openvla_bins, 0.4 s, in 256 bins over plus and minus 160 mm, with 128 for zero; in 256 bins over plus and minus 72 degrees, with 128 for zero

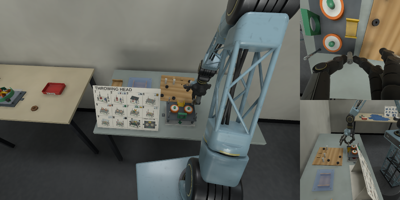R 305 -1 975, 0 60 80, 2 -80 60, 12, tips 0 -19 175, 30 94 177, 0 16 177, -30 95 176. Base. Camera 1714, 0 -62 -79

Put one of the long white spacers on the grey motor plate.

128 134 135 128 128 128 0 128 128 128 128 128 128 128 128 128 128 128 128 128 128 128
